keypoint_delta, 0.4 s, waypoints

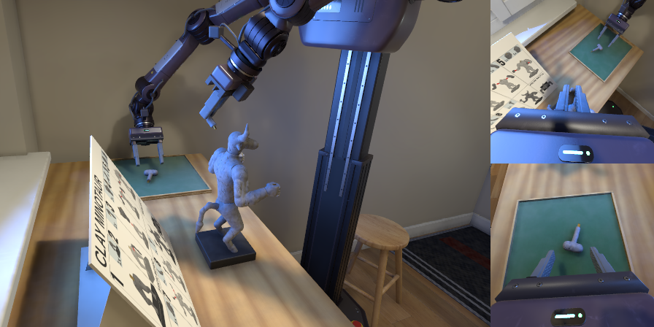R -297 424 1058, 28 76 -58, -91 1 -42, 69. L -69 160 724, -52 80 28, 47 -1 89, 11. Base. Camera 474, 3 36 93, 100 -8 0

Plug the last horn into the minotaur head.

R499501500500499501500499501 L520488503505509482508502508 B500500500
